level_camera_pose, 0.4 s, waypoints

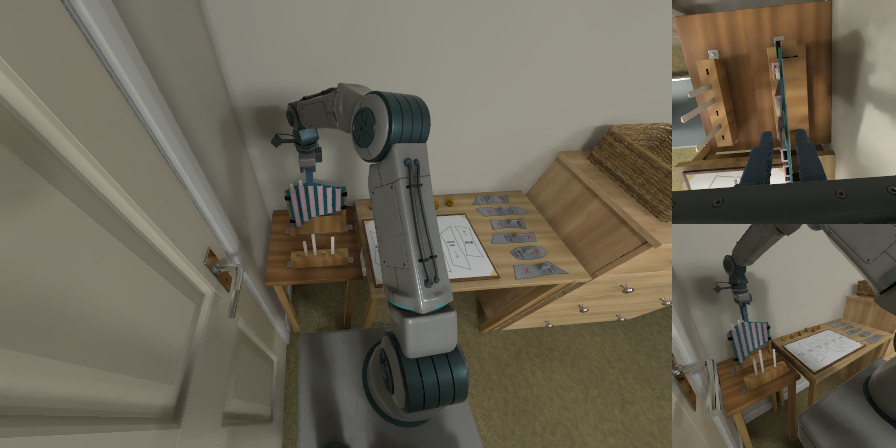R -87 548 635, 0 100 0, -8 0 100, 22. Camera 783, 0 78 63, 100 0 0
R478637409500600500492500600022

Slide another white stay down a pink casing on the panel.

R478634409500600500492500600022
